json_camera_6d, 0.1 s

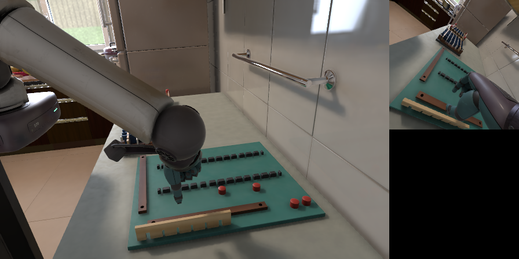R -36 134 537, 5 88 47, -8 -47 88, 18, tips 15 24 124, 15 71 126, 7 43 74, -10 40 66, -21 39 59. Base. Camera 437, -6 -92 -40
{"arm": {"position": [-0.036, 0.134, 0.537], "rotation": [-0.996, 0.079, -0.043, -0.075, -0.470, 0.879], "gripper": 0.018, "thumb": [0.015, 0.024, 0.124], "index": [0.015, 0.071, 0.126], "middle": [0.007, 0.043, 0.074], "ring": [-0.010, 0.040, 0.066], "little": [-0.021, 0.039, 0.059]}, "base": [0.000, 0.000, 0.000]}

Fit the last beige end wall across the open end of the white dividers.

{"arm": {"position": [-0.026, 0.163, 0.519], "rotation": [-0.996, 0.079, -0.044, -0.076, -0.466, 0.881], "gripper": 0.018, "thumb": [0.015, 0.024, 0.124], "index": [0.015, 0.070, 0.126], "middle": [0.007, 0.044, 0.074], "ring": [-0.010, 0.040, 0.066], "little": [-0.021, 0.039, 0.059]}, "base": [0.000, 0.000, 0.000]}
